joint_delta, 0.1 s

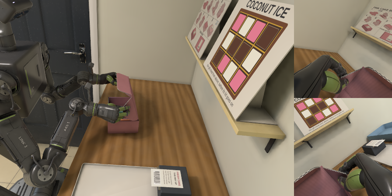R joints 29 25 -56 127 -34 -81 135, 505 -65 165, 80 52 -28, 57 -80 15, 0, tips 15 39 123, 25 51 126, 6 51 124, -10 43 56, -22 42 51. L joints -2 14 -11 135 -21 -55 102, 493 197 165, 84 -47 -28, -52 -84 -16, 0, tips 16 -38 124, 22 -51 124, 7 -49 124, -10 -43 56, -22 -42 50. Torso joints 410. Base. Camera 445 -849 706, 16 84 -51, 99 -13 10

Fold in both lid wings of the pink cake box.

R493440478473436455511501t502516494i497492497m500495498r500500500l501499501 L502449453496401473532500t500483494i500503499m498509495r500501500l500500500 B500500500
